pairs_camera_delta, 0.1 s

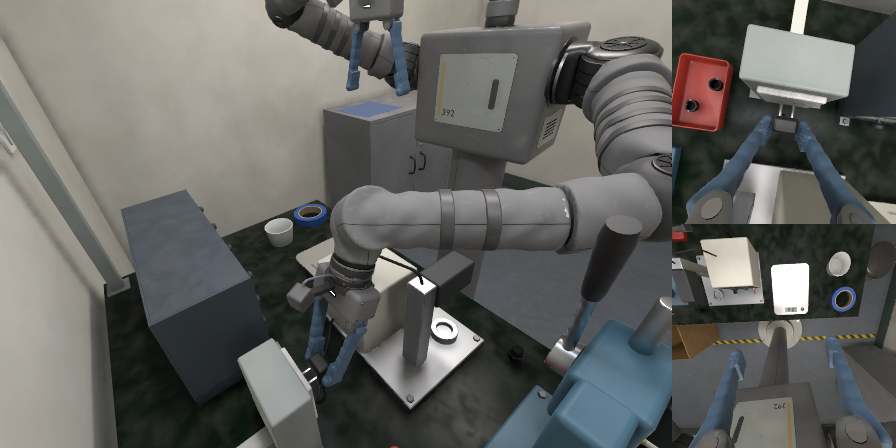R 84 -289 644, 8 84 54, -68 -36 65, 124. L -19 224 491, -23 92 33, -59 -40 70, 34. Camera 553, -7 -84 -54

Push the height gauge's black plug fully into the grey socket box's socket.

R: position x=+0 y=+0 z=+0 | L: position x=-8 y=+4 z=-4 rotation rx=+0.0 ry=+0.1 rz=-0.1 grip=-9
